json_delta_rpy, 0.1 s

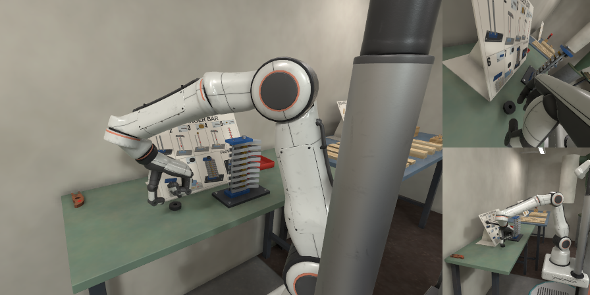R 521 123 42, 1 0 -100, 12 -99 0, 27, tips 23 33 155, 23 100 156, 9 62 105, -14 57 94, -30 55 85. Base. Camera -155 380 451, 79 -53 -30, -55 -84 2

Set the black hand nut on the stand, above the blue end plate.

{"arm": {"position": {"x": 1.8, "y": -4.4, "z": -3.7}, "rotation": {"roll": -0.1, "pitch": 0.0, "yaw": -1.1}}}
